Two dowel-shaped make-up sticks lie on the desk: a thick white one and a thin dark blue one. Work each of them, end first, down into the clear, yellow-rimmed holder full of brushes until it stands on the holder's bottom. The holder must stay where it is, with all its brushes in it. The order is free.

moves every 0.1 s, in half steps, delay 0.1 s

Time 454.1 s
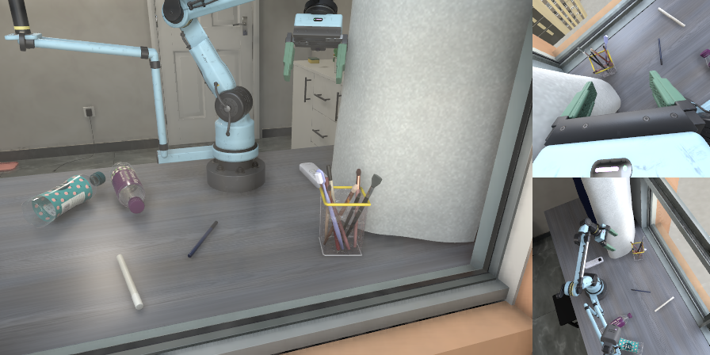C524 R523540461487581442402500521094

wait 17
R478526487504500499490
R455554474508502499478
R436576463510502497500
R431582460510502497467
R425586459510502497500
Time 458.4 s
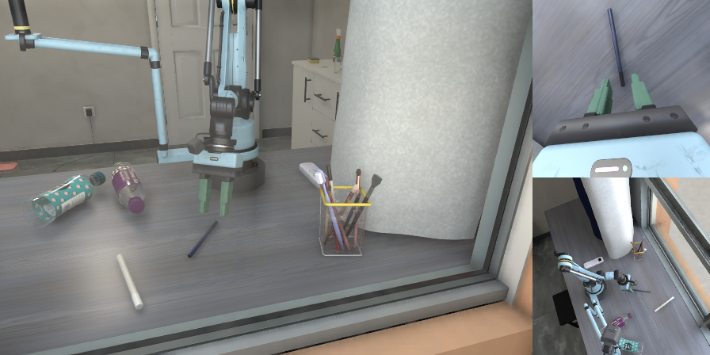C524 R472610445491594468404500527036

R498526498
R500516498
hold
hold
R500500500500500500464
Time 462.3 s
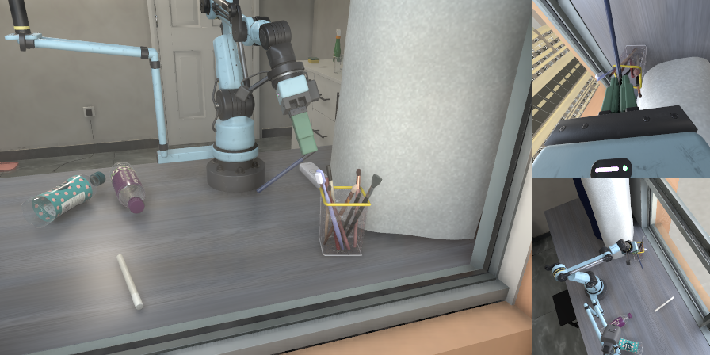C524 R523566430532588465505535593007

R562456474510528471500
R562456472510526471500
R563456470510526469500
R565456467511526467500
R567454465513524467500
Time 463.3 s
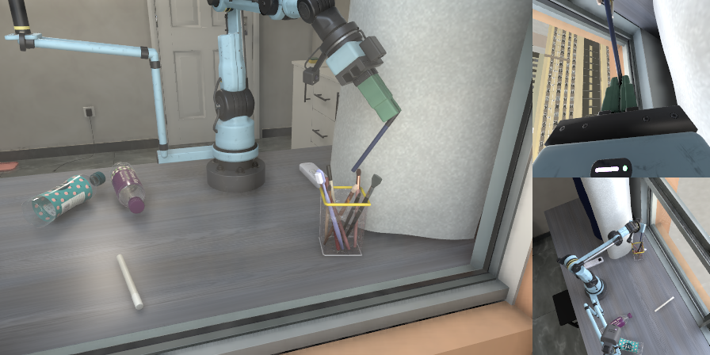C524 R555544414558572462554501584007

R522484487504506488500
hold
R502498498500500498500
R500500500
hold
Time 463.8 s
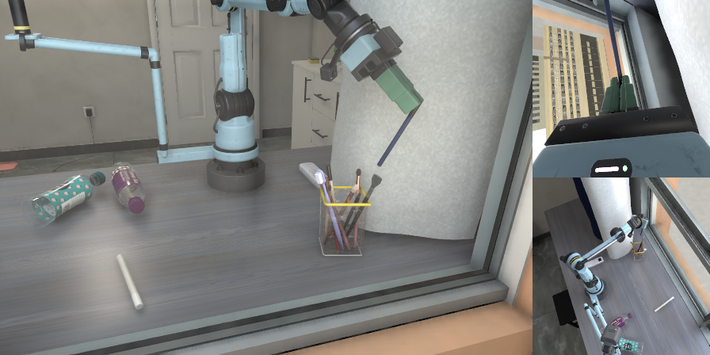C524 R559541412562568462557495582007

hold
R491522505
R484542512
R482554516
R481554518
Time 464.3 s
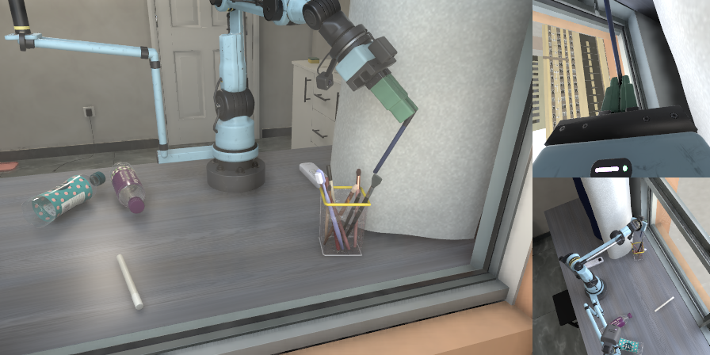C524 R557548413562568462556495582007

R482554516
R482554516
R482552516
R482554516
R482554516
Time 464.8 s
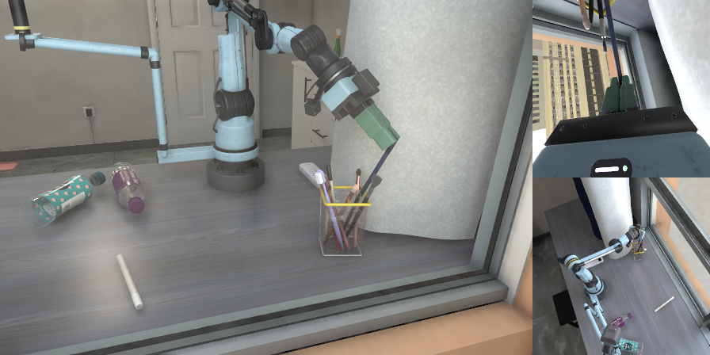C524 R553560417562568462556495582007

R482554516
R482552516
R482552516
R482550516
R484550514
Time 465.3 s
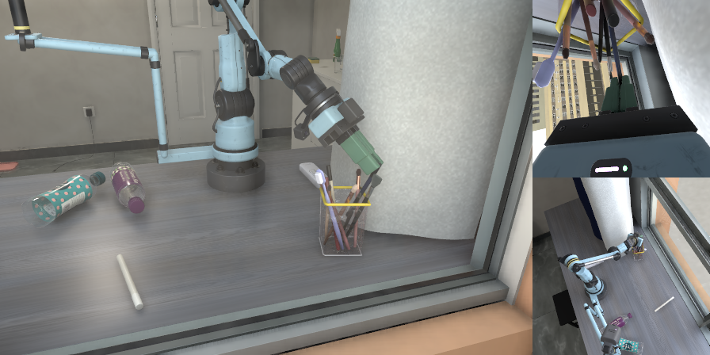C524 R548574421562568462556495582007

R484546512
R486544512
R486536510
R489532509
R491526509
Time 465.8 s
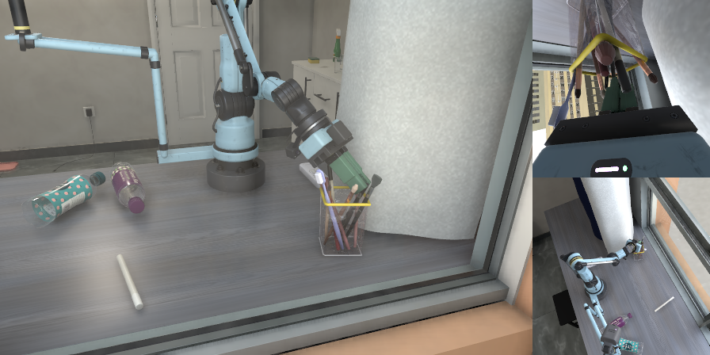C524 R545583424562568462556495582007

R493524507
R495514505
hold
hold
hold
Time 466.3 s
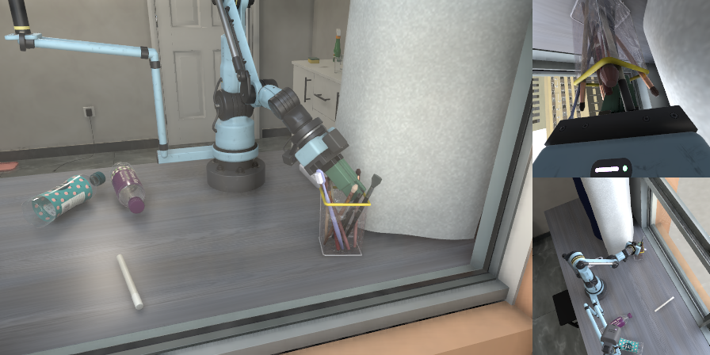C524 R544587425562568462557495582007

hold
R500502502500500500510
R500502502500500500506
hold
hold
hold
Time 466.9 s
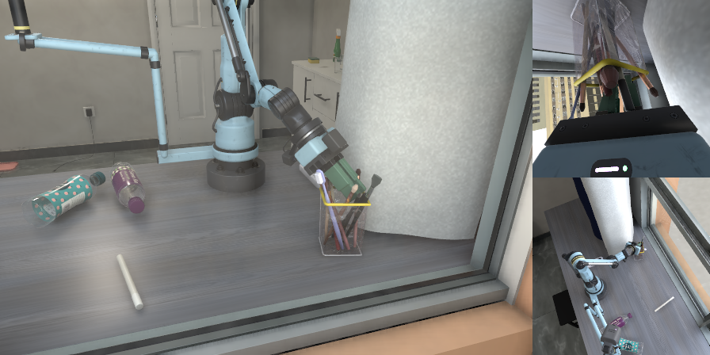C524 R544587425562568461557495582013

hold
R500488498
R499466496
R480450499496502499503
R449446507492506499500
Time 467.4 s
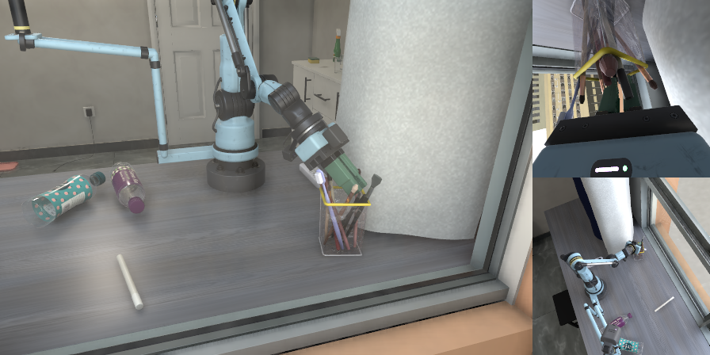C524 R543582425562568461557495582013

R415458513490508497504
R394476510490510497500
R384492504494510499503
R377502497498510502500
R380508491502510502503
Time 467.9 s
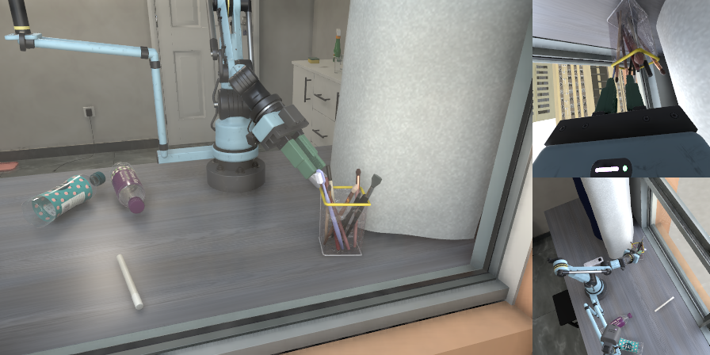C524 R518576427560565453563499578020

R377514487503510505500
R379518483505510507500
R377520481507510507500
R380522479509510507505
R378526477511512508500
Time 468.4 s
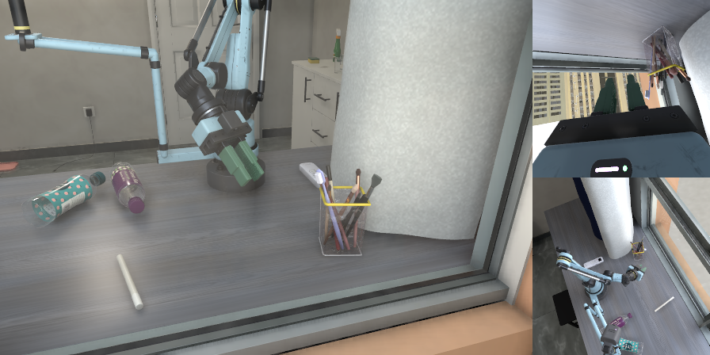C524 R491579423554568451568498573028

R378528477511512508503
R380528477511512510500
R378528477511510510500
R380528475511510510500
R380528475511512510505
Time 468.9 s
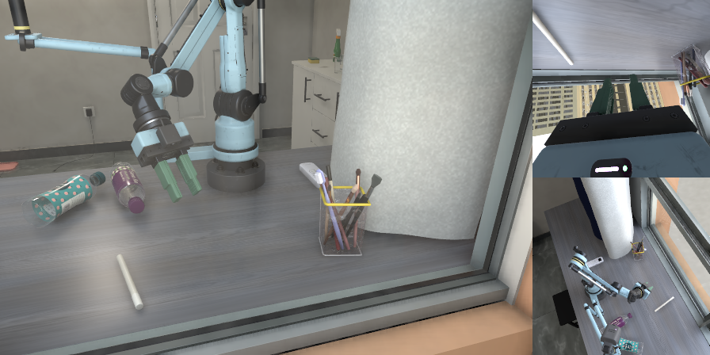C524 R459586417545576453575497566031

R380528475511512510500
R388538476511514510500
R402556476509520511500
R430566478509522511500
R462560485507520511500
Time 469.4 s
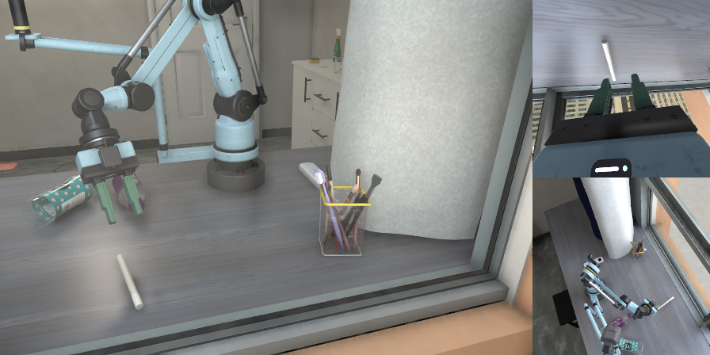C524 R436595412533582454583498556036

R487542490503514506503
R499522496
R500508498500502502500
hold
hold
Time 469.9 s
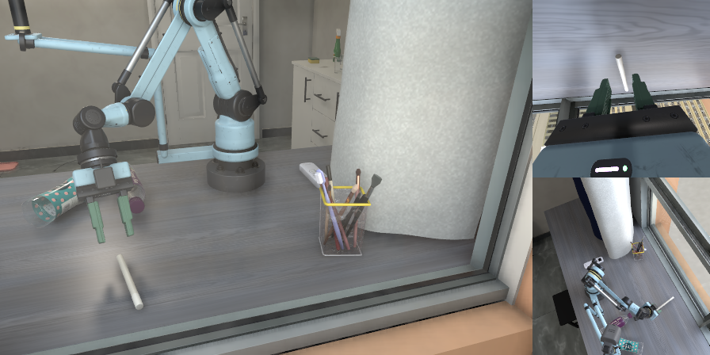C524 R433603410526585454587500550039

R500500500
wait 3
R502520498
R505540497
R505548495
R503540496
R502532498
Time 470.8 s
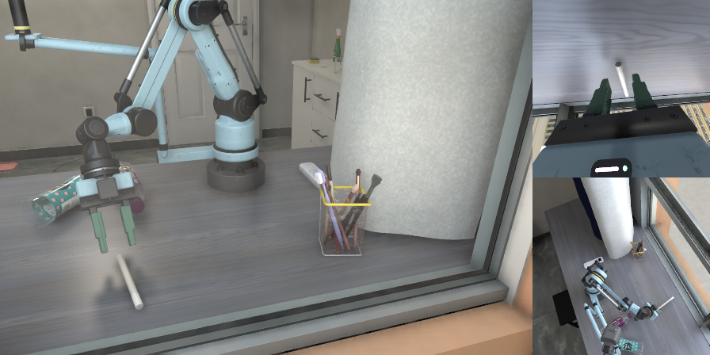C524 R433610410526585454587500550039

R502526498
hold
R500506500
hold
R500500500500500500461
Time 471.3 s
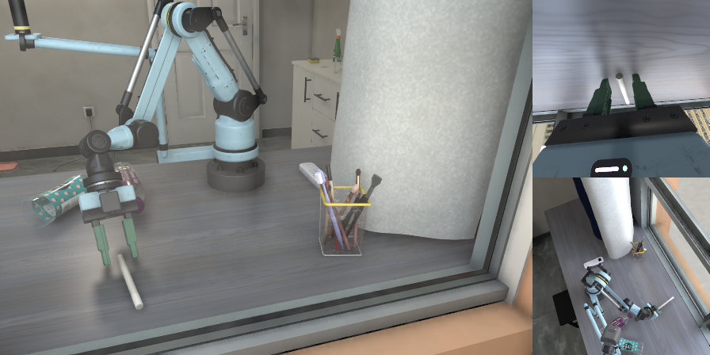C524 R434614410526585454587500550039

hold
hold
hold
hold
hold
hold
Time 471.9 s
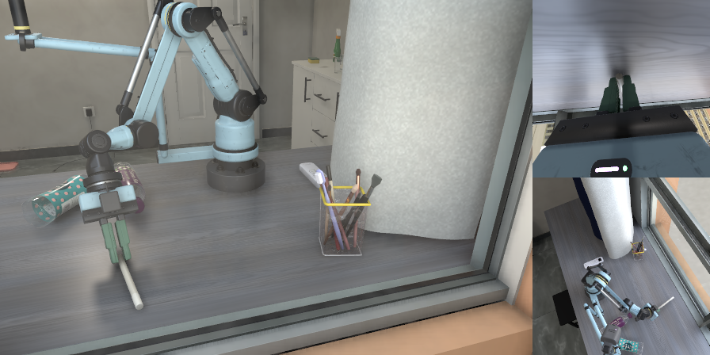C524 R434614409526585454587500550011

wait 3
R500472500502502498500
R506442501503506496500
R522426505505514491500
R535428507508522483500
R545442508511528477500
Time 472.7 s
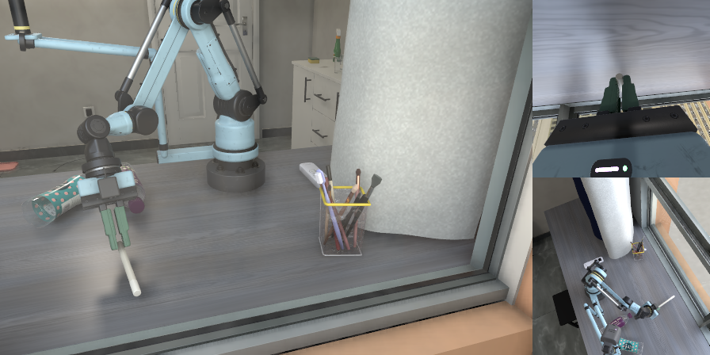C524 R436604410527585454590495544010

R549456509511530475500
R551466509511532475500
R549466511514532474500
R549466511515532476500
R551466511515532476500
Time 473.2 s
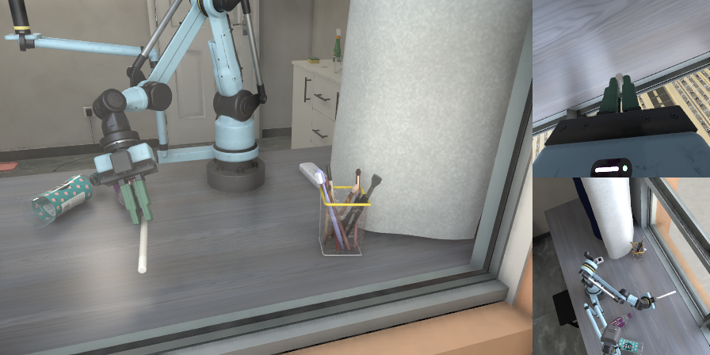C524 R448593412532584456595473518010

R551466509515532476500
R549466509514530474500
R549466509516530474500
R549468511515530476500
R551466511517530476500
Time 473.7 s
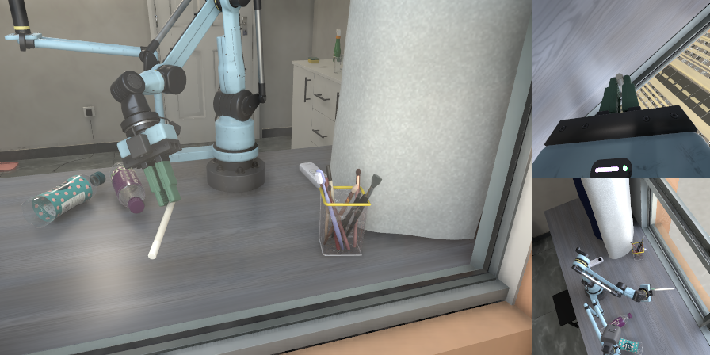C524 R460585415538582457588453488010

R549466511517530476500
R549466509517530476500
R549466509517530476500
R551466509517530476500
R551466511519530476500
